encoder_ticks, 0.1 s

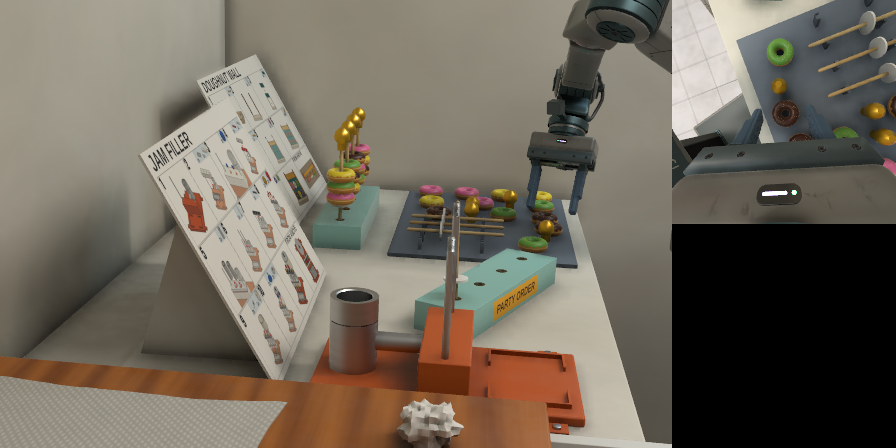R joints -24 59 -80 136 81 90 14, 389 -119 61, 26 42 -87, 86 -51 1, 62. Torso joints 521. Base. Camera 923 1522 485, -9 -96 -27, -100 9 2
1777,2716,1141,3591,2974,3071,2207,62,521,0,0,2048

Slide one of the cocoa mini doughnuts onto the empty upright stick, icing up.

1787,2730,1171,3591,3000,3061,2197,62,521,0,0,2048
